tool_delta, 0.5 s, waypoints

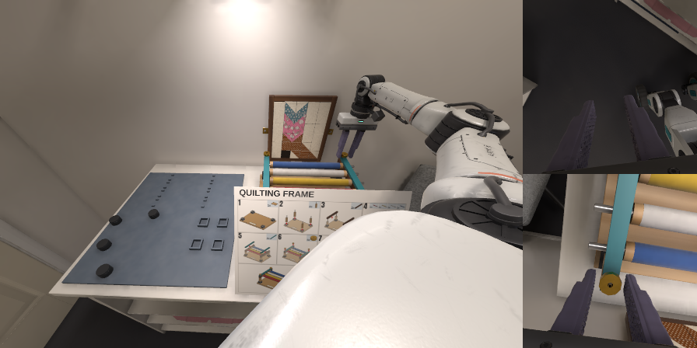R 344 400 601, 0 100 0, -100 0 2, 37. L -433 357 -147, 0 100 0, 78 0 62, 37. Base. Head -43 40. Camera 560, 0 64 76, 100 0 0

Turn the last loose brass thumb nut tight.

R500500500501500523463 L500500500 B500500500
